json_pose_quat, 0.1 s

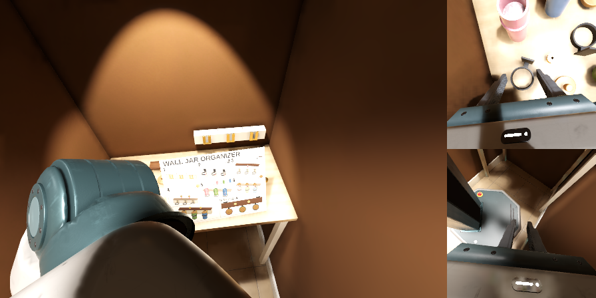R 187 -176 702, 18 56 -81, 98 -17 10, 30. L -16 695 836, 23 26 -94, 76 -65 0, 83. Base. Head 48 46. Camera 103 61 1651, 46 52 -72, 75 -66 0
{"right": {"position": [0.187, -0.176, 0.702], "rotation": [0.162, -0.717, -0.623, -0.265], "gripper": 0.030}, "left": {"position": [-0.016, 0.695, 0.836], "rotation": [0.071, -0.896, -0.410, -0.158], "gripper": 0.083}, "base": [0.000, 0.000, 0.000], "head": [0.844, 0.802]}

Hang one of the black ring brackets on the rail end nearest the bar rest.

{"right": {"rotation": [0.163, -0.718, -0.623, -0.265]}, "left": {"position": [-0.016, 0.695, 0.835], "gripper": 0.043}}
